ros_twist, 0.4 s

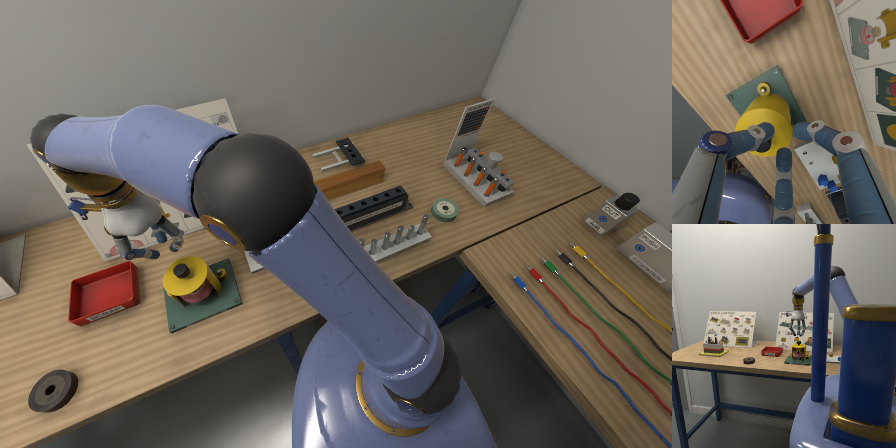R 396 397 166, 0 0 -100, 68 -74 0, 24, tips 0 -20 147, 17 10 147, -17 10 147. Base. Head -14 54. Camera 9 136 666, 57 -14 -81, -24 -97 0

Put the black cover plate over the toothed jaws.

twist: {linear: {x: 0.000, y: 0.000, z: 0.000}, angular: {x: 0.00, y: 0.00, z: 0.00}}
gripper: {position: 0.024}
thumb: {thumb_x: 0.000, thumb_y: 0.000, thumb_z: 0.000}
index: {index_x: 0.000, index_y: 0.000, index_z: 0.000}
middle: {middle_x: 0.000, middle_y: 0.000, middle_z: 0.000}
cmd_vel: {linear: {x: 0.088, y: -0.073}, angular: {z: 0.003}}
head: {pan: 0.00, tilt: 0.00}
